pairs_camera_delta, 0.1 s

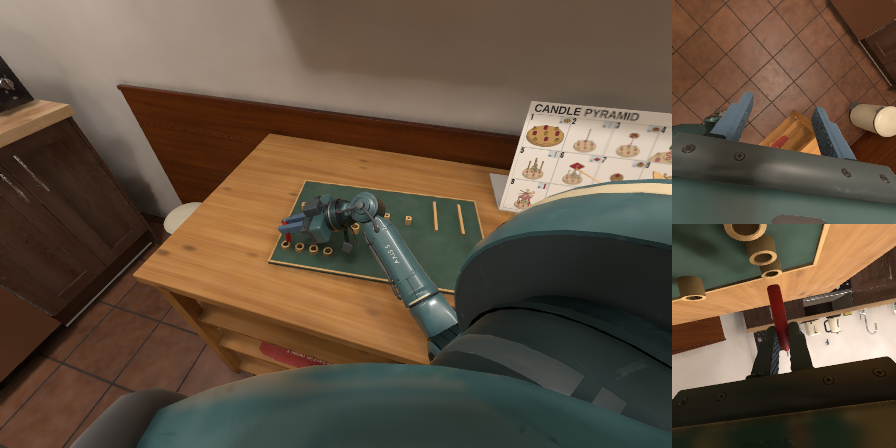R -119 5 647, -88 17 43, -20 71 -68, 13. L -483 48 253, -39 73 56, -32 -68 66, 70. Base. Head -34 46. Camera 558, 0 -70 -72

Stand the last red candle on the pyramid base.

R: position x=+44 y=-13 z=-25 rotation rx=-1.0 ry=+2.8 rz=-0.7 grip=-3 | L: position x=+0 y=+0 z=+0 | base forward=+0 left=+0 turn_left=+0.0
